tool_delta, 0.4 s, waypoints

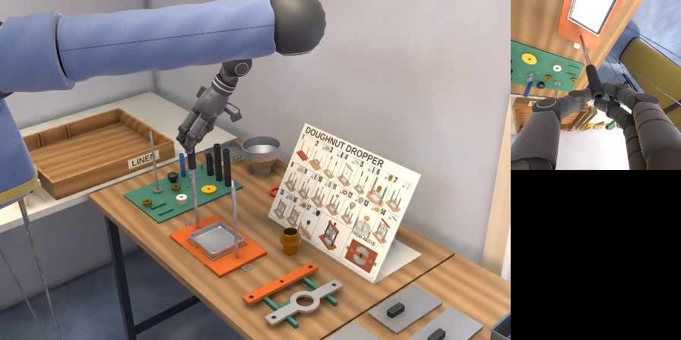R -203 749 1540, -53 85 0, -41 -25 -88, 7, tips 0 -17 177, 15 18 179, -15 7 175. Base. Camera 1036, -2 48 88, 100 3 0

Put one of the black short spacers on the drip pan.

R542476578500500500493t500509497i500488495m500501500 B500500500
